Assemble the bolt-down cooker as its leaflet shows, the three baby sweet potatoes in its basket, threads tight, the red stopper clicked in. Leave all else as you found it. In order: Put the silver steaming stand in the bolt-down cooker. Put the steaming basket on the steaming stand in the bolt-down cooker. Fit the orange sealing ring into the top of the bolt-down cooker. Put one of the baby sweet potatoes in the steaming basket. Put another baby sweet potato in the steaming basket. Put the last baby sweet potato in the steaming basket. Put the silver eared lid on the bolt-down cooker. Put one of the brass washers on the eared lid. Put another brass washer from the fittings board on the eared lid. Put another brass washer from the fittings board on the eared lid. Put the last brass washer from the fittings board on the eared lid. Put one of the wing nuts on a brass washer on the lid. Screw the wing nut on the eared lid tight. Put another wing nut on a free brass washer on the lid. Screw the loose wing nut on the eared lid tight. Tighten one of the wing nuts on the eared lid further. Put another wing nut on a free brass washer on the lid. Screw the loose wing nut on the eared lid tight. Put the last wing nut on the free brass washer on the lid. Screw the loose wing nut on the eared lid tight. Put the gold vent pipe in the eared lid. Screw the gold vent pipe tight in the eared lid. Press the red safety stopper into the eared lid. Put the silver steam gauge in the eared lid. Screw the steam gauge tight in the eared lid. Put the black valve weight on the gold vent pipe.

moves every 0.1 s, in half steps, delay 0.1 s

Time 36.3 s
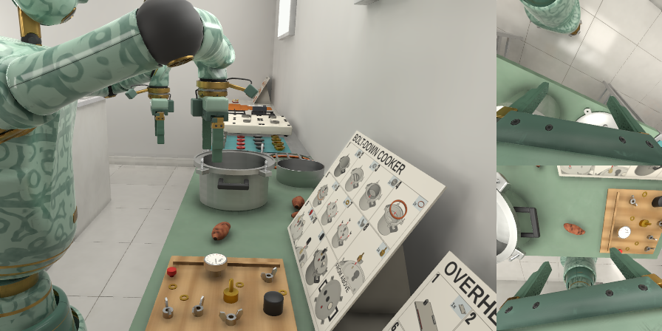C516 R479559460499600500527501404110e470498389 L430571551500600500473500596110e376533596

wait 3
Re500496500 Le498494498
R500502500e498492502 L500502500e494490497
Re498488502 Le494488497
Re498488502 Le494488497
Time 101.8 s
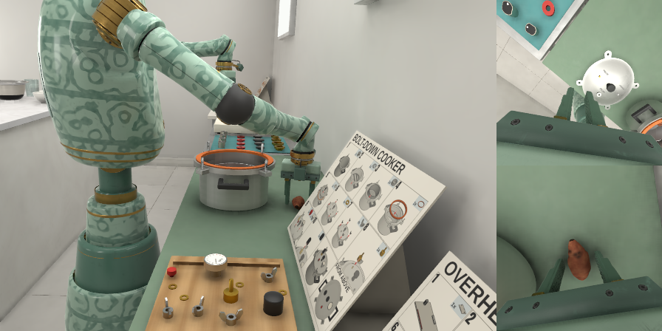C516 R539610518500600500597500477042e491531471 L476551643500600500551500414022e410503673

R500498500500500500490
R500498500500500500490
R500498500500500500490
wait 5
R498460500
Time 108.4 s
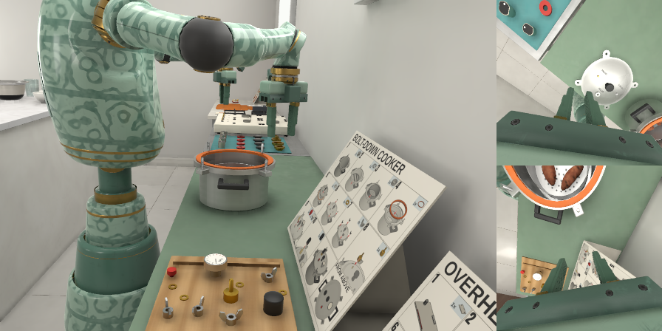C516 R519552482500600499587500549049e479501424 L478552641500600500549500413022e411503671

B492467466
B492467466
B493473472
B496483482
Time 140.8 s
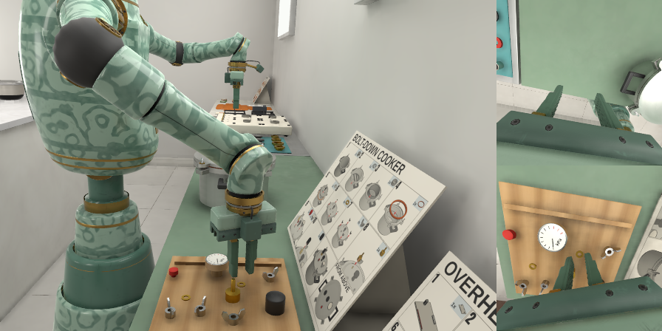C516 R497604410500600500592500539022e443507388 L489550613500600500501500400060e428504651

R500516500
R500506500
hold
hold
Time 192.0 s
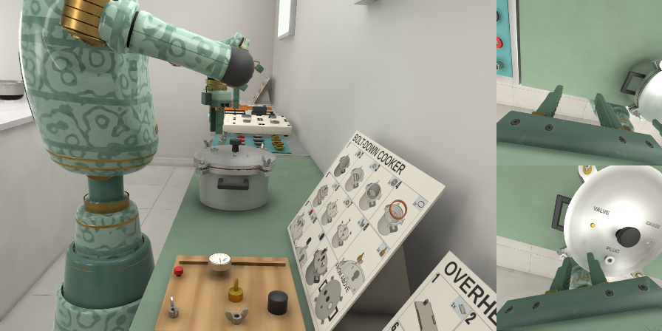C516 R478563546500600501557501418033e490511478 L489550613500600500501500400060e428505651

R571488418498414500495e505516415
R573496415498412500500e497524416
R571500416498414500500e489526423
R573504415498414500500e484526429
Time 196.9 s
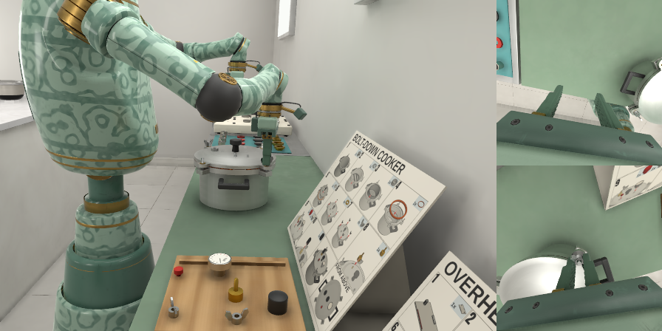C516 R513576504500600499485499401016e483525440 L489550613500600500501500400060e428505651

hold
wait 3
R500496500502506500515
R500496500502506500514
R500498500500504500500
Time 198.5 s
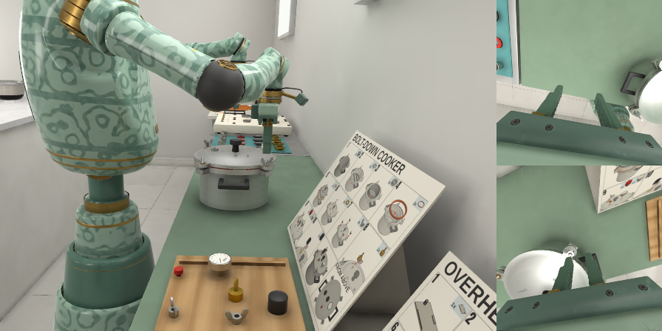C516 R513566499500600500489500401024e483518431 L489551613500600500501500400060e428505651

R485530385500460502496
R487534387498464500500
R488532389498474500500
R486532389500488500500
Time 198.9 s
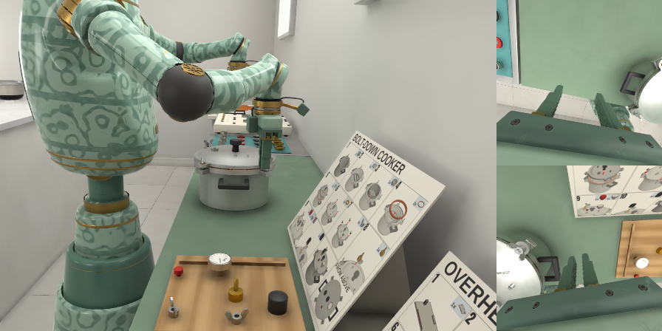C516 R509571471500600500522500403013e470521412 L489550613500600500501500400060e428505651

R486534389
R488534389
R487532387
R488532389
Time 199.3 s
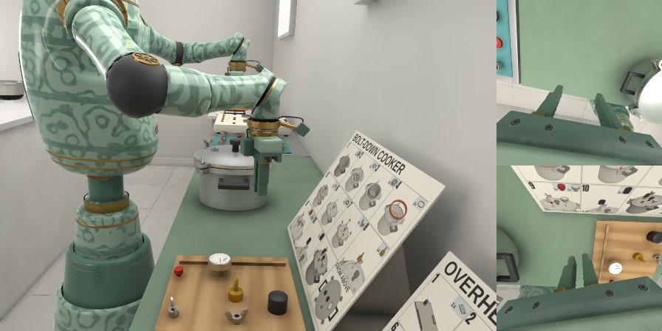C516 R506578446500600500528500404013e455516397 L489550613500600500501500400060e428505651

R485534387
R486532389
R488530389
R487532387
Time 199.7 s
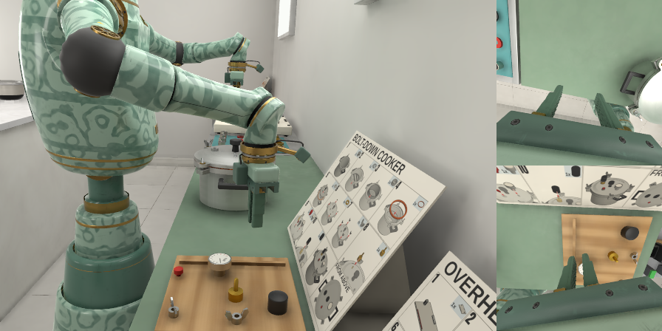C516 R503585422500600500528500404013e443508389 L489550613500600500501500400060e428505651

R486532389
R485532387
R487528399
R489522421
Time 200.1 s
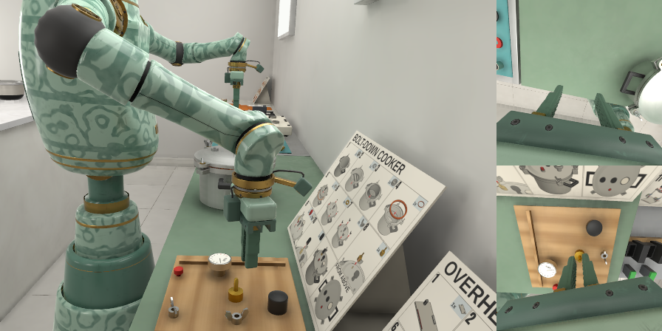C516 R500591400500600500528500404013e438503385 L489550613500600500501500400060e428505651

R494514448
R498506478
hold
R498500500500502500500
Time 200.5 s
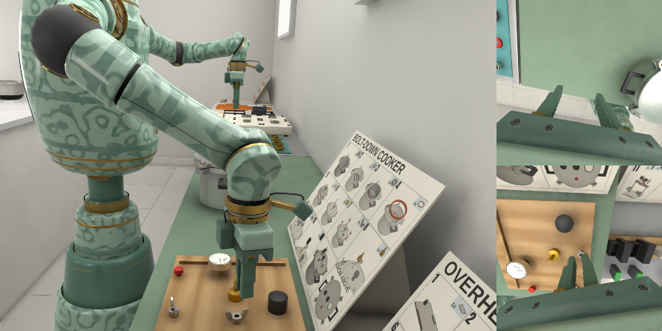C516 R498596384500600500529500404013e438503385 L489550613500600500501500400060e428505651

hold
R500498500
R502510502
R502530500500502500500
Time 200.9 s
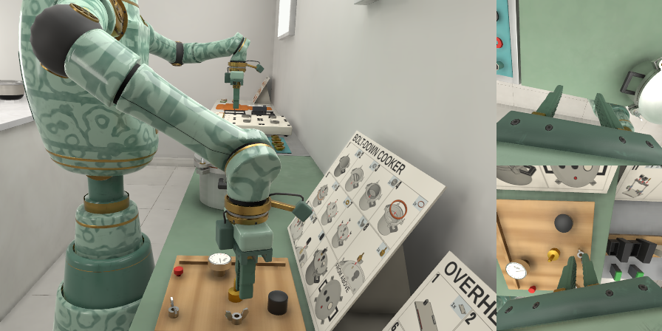C516 R498596384500600500528500404013e437503385 L489550613500600500501500400060e428505651

R502544500
R500544500
R500530500
hold
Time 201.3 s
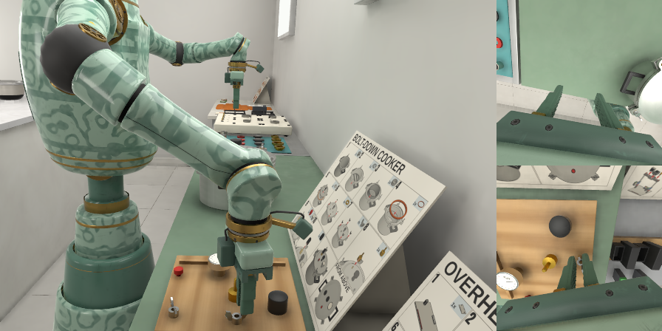C516 R499604384499600501527501404013e439509387 L489550613500600500501500400060e428505651

R500502500
hold
hold
R498498500500502500487
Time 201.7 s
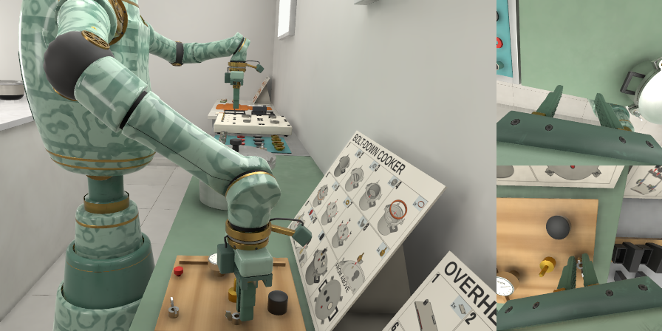C516 R499606384500600500527500404013e440511388 L489550613500600500501500400060e428505651

hold
hold
hold
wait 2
R499464508500494498500
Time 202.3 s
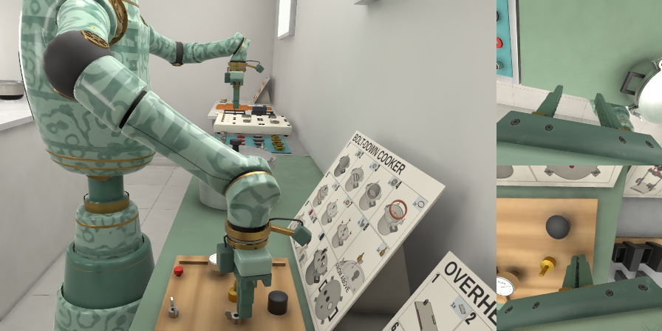C516 R499606384500600500526500403002e439510388 L489550613500600500501500400060e428505651

R494432521500486498500
R484428554500466500500
R476440589500448502500
R472454608500438502500
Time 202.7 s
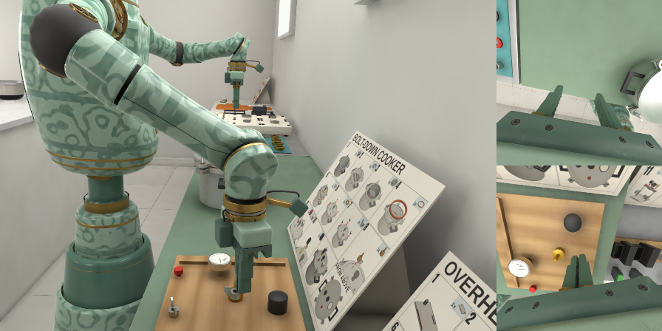C516 R497595390501600500539499408002e437501385 L489550613500600500501500400060e428505651

R470464614500432500500
R470470614502430500500
R469470616502430500500
R469470616500430500500
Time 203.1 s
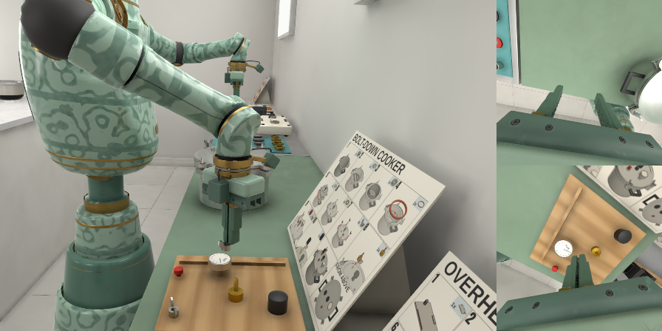C516 R491586415500600500578499437002e436497384 L489550613500600500501500400060e428505651

R468470614500430500500
R466470614500430502500
R467470616500430500500
R468470614500436500500
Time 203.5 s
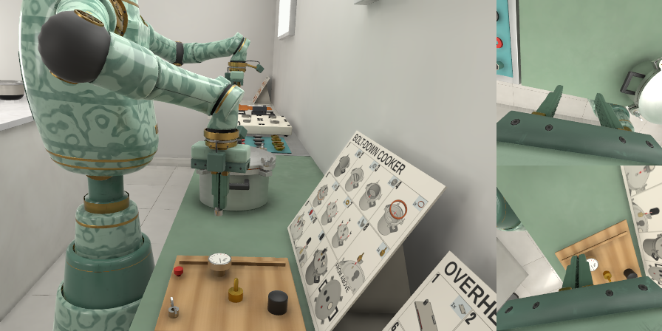C516 R484580440500600500599500487002e440506387 L489550613500600500501500400060e428505651

R468470614500446500500
R470470614500468500500
R472470614500488500500
R472468612
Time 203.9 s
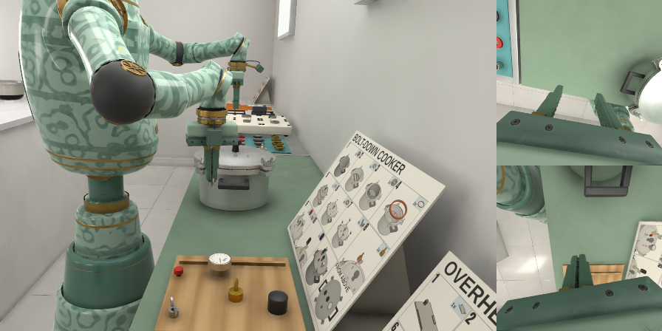C516 R478573466501600500597499525002e453522399 L489550613500600500501500400060e428505651

R472468612
R473470616
R474472612500500502500e582496620
R478478593500500502500e558494606
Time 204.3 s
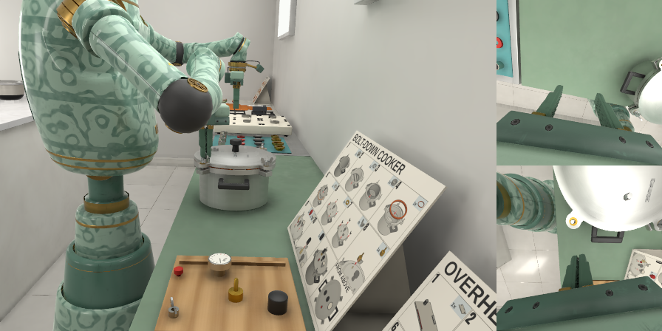C516 R472567491501600500597499526002e474526421 L489550613500600500501500400060e428505651

R482486570500500500500e535494581
R488494538
R495498511
hold
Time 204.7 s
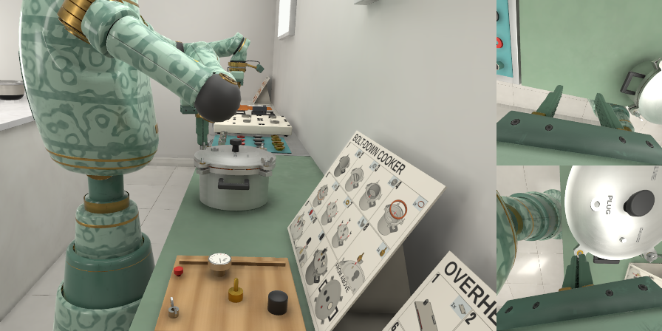C516 R469564507501600499596500527002e483525439 L489550613500600500501500400060e428504651

hold
hold
hold
hold
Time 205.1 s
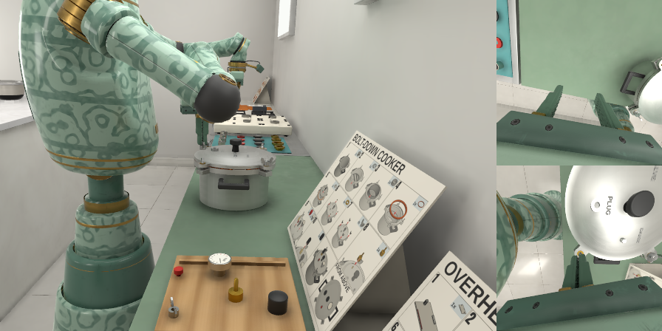C516 R469564507500600500596500526002e483525439 L489551613500600500501500400060e428504651

R500500500
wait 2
R498518500
R498536500
R500532500
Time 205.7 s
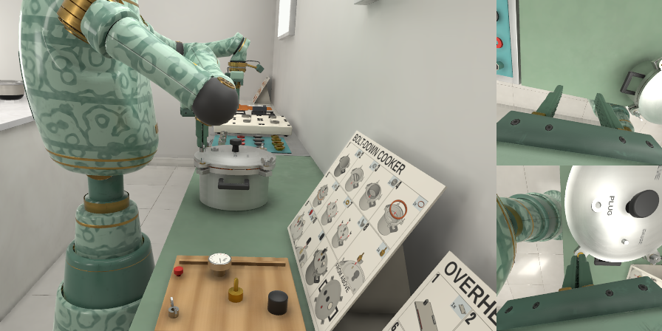C516 R469567507500600500596500526002e482527439 L489550613500600500501500400060e428504651

R500520500
hold
hold
hold
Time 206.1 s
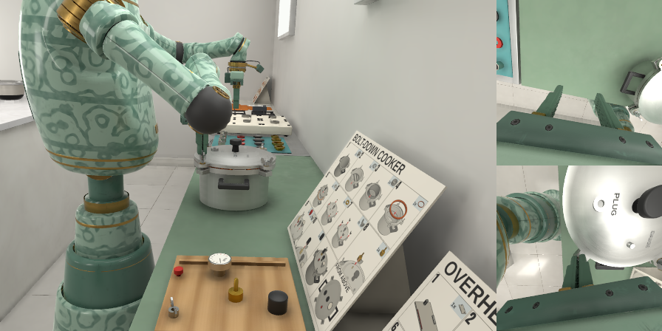C516 R469571507500600500596500526002e479531438 L489550613500600500501500400060e428504651

R500506498
R500512500
R498508500
R498502500500500500538
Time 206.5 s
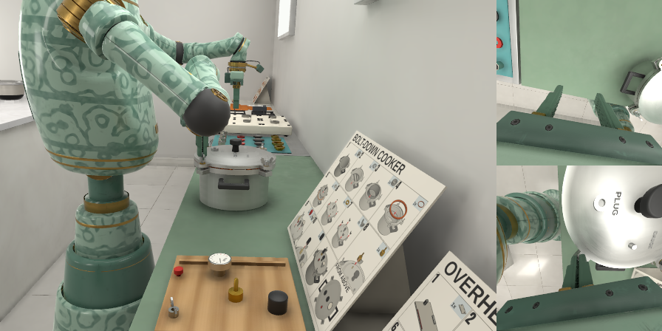C516 R469572507500600500597500526002e478532438 L489550613500600500501500400060e428504651

hold
hold
hold
hold
hold
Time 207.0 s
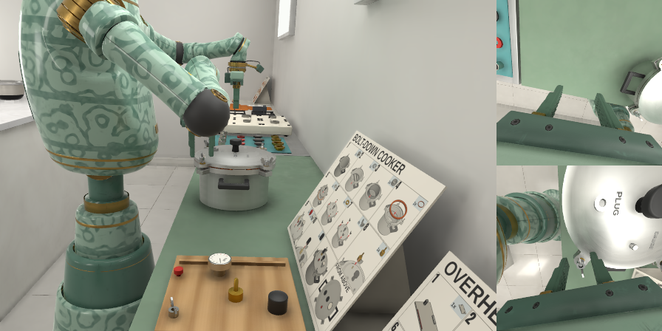C516 R469572507500600500596500526040e478532438 L489550613500600500501500400060e428504651

R502498502
R509498507
R518496516e502506514
R525496521500496500500e502506520
R528498521500492500500e504502520
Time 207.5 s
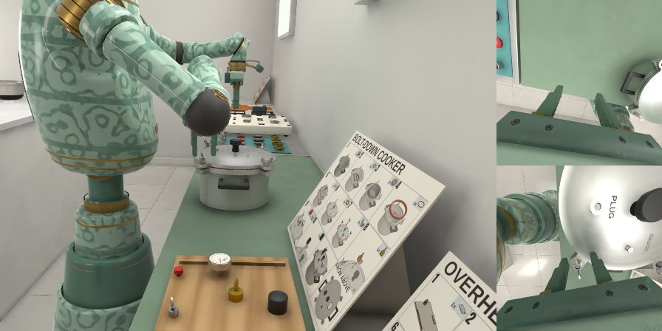C516 R470572508500600500596500526040e478532440 L489550613500600500501500400060e428504651

R533500506502492500500
R537500488502492500500
R531500470500492498500
R517500458500490498500
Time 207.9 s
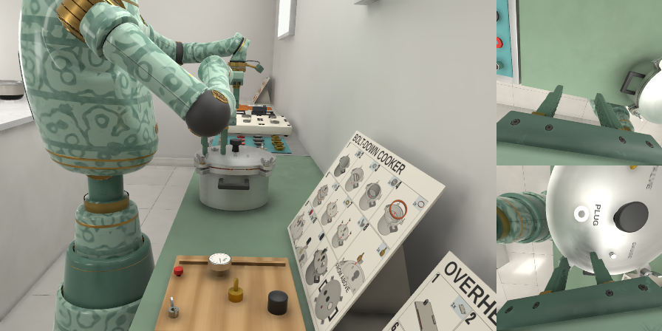C516 R478572510499600500595501532041e478533441 L489550613500600500501500400060e428504651

R499500456500490500500
R482500464500492500500
R466500482500492500500
R458500501498490500500e499508506
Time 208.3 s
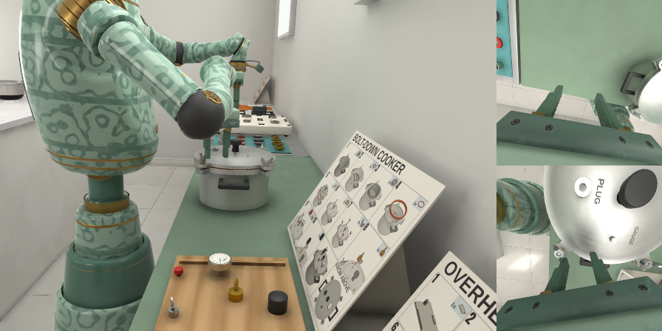C516 R479572503500600500593500538040e475532432 L489550613500600500501500400060e428504651

R460500523498490500500
R468500538498490500500
R485498548500492500500
R503498546500492500500
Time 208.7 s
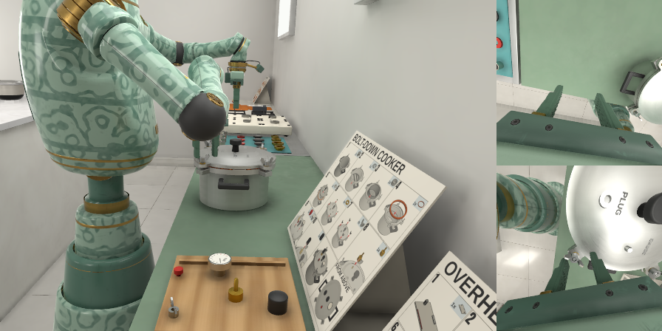C516 R471572506500600500589500545040e477534437 L489550612500600500501500400060e428505651

R522498532500492502500
R534498512502492502500
R539498492502492500500e491508487
R535500472500492498500
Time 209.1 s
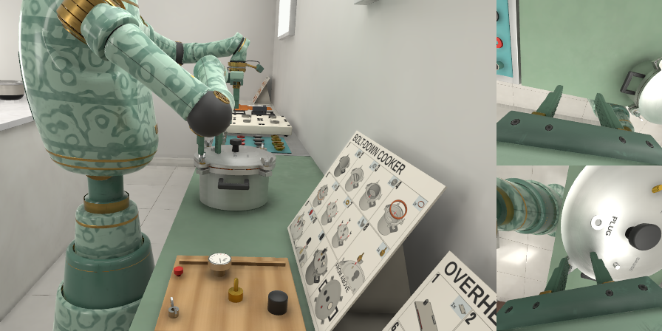C516 R475572513499600500586501550041e479533444 L489550613500600500501500400060e428505651

R520500462500490498500
R505500457500490500500
R486500463500492500500
R469500477500492500500
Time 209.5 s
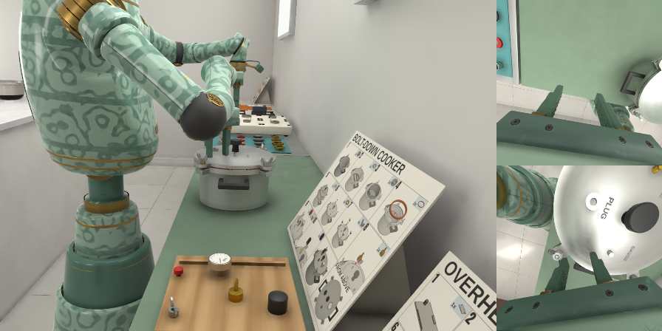C516 R479572506500600500583500556040e476534436 L489551613500600500501500400060e428505651

R460500498500490500500
R454500517498490500500e502508522
R464500534498492500500
R477500545500492502500
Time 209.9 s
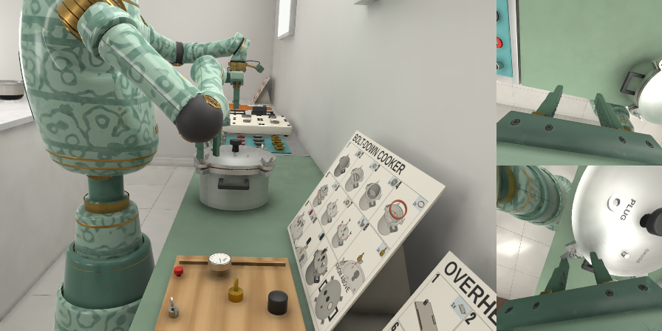C516 R472572504501600500579499562040e475535436 L489550613500600500501500400060e428504651

R497498545500492502500
R518498534500492500500
R532498515502490500500
R540498498502490500500
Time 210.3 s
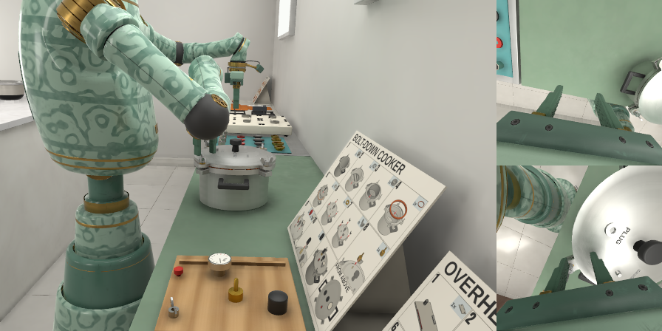C516 R471572513500600499575501567041e478535445 L489550613500600500501500400060e428504651

R538498478500492500500e489506477
R528500465500492500500
R510500459502492498500
R488500463500492498500
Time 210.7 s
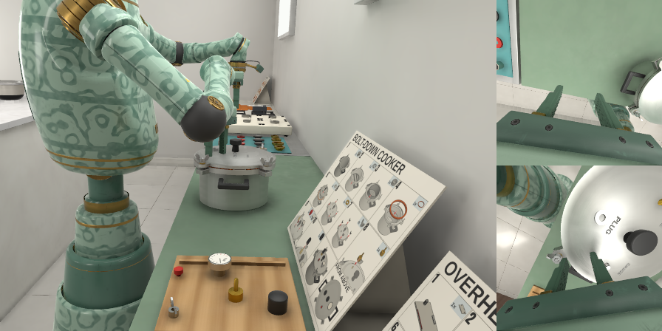C516 R478572511499600500570501571040e476536441 L489551613500600500501500400060e428504651

R469500477498490500500
R459500492498490500500
R455500511500492500500
R459500529500492500500
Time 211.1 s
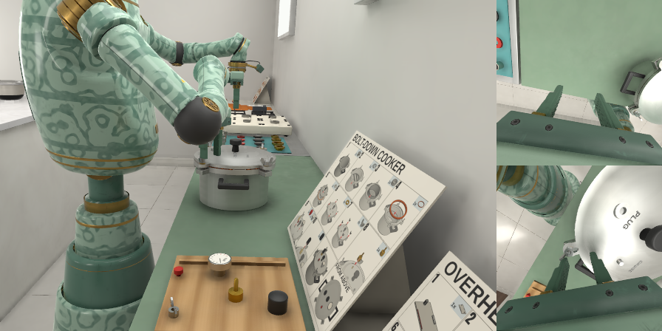C516 R475572504500600500565500576040e474536436 L489551613500600500501500400060e428504651

R474498541500492500500
R493498543500492502500e521492544
R516498532500490502500e517492530
R532498521500490500500e506496517
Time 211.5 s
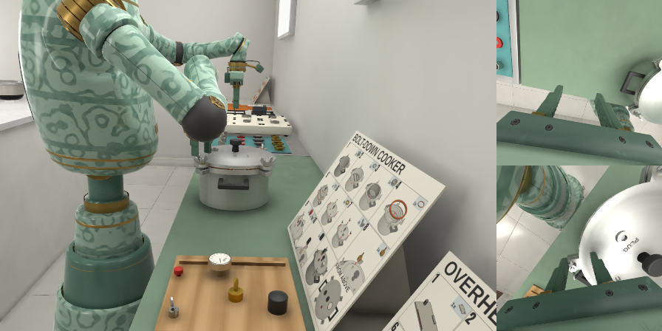C516 R468572512500600500560500580041e477535443 L489550613500600500501500400060e428505651

R540498502502492500500
R541500485502492500500
R533500468500492498500
R518500460500492498500
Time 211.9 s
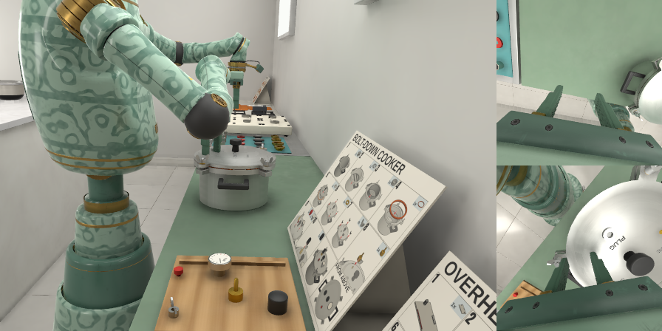C516 R476572513499600500554500584040e478535444 L489550613500600500501500400060e428504651

R492500463500492500500
R473500473500490500500
R458500489500490500500
R450500506500492500500e499508512
